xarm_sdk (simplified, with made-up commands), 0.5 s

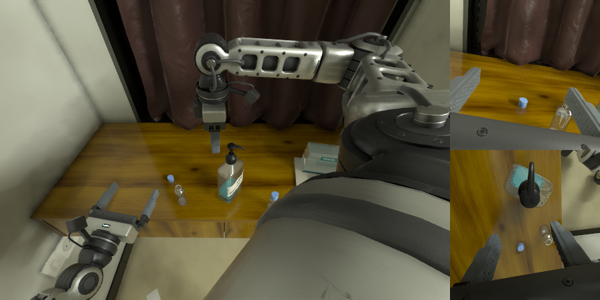R 365 -321 1005, 1 0 -100, -72 69 -1, 64. L 468 -106 894, 53 -85 0, -85 -53 0, 110. Base. Head -48 45. Camera 94 -60 1338, 47 -52 -71, -74 -67 0
right.set_servo_cartesian([365.1, -320.9, 1004.6, -179.7, 0.4, -133.7])
right.set_gripper_position(494)
left.set_servo_cartesian([467.9, -106.1, 894.2, -160.2, -89.9, -77.7])
left.set_gripper_position(850)
base.move(0.0, 0.0, 0.0)
head.move(-47.9, 45.1)

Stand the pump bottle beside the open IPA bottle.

right.set_servo_cartesian([325.9, -341.5, 1032.2, -180.1, 0.3, -168.6])
left.set_servo_cartesian([467.7, -106.2, 894.1, -167.8, -89.9, -70.1])
base.move(-0.3, 0.0, 0.0)
